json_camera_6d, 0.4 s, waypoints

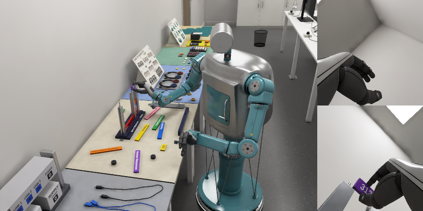R -162 -126 1896, -97 -8 25, -5 -88 -47, 12, tips 16 28 125, 15 64 125, 7 45 62. L 107 201 1283, -25 61 -75, 12 79 61, 32, tips 14 -23 125, 21 -70 125, 4 -70 125. Base. Camera 1005, -6 -88 -47
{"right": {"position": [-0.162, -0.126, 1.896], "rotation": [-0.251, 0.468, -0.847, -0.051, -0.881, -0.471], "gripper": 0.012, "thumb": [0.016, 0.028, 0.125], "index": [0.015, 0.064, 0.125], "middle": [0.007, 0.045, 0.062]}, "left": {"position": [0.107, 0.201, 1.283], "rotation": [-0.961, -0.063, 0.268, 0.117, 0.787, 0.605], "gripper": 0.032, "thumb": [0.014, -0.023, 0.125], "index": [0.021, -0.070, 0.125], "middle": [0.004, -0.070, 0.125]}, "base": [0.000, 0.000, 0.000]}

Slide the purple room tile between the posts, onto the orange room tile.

{"right": {"position": [-0.162, -0.119, 1.898], "rotation": [-0.255, 0.491, -0.833, -0.055, -0.868, -0.494], "gripper": 0.000, "thumb": [0.017, 0.049, 0.118], "index": [0.018, 0.045, 0.119], "middle": [0.007, 0.045, 0.062]}, "left": {"position": [0.107, 0.201, 1.283], "rotation": [-0.961, -0.063, 0.268, 0.117, 0.787, 0.605], "gripper": 0.032, "thumb": [0.014, -0.023, 0.125], "index": [0.021, -0.070, 0.125], "middle": [0.005, -0.070, 0.125]}, "base": [0.000, 0.000, 0.000]}
